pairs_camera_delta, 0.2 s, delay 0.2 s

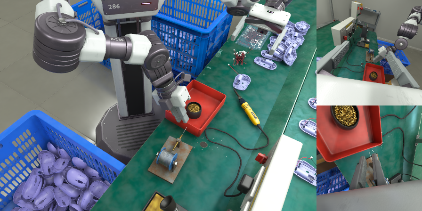R 85 54 834, 41 74 54, 75 7 -66, 16. L 274 -182 715, -54 75 -38, -84 -43 34, 104. Camera 742, 1 -64 -77

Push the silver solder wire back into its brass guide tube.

R: position x=-1 y=+3 z=-1 rotation rx=-1.2 ry=-1.7 rz=-0.9 | L: position x=+0 y=+0 z=+0 rotation rx=+0.0 ry=+0.1 rz=+0.0
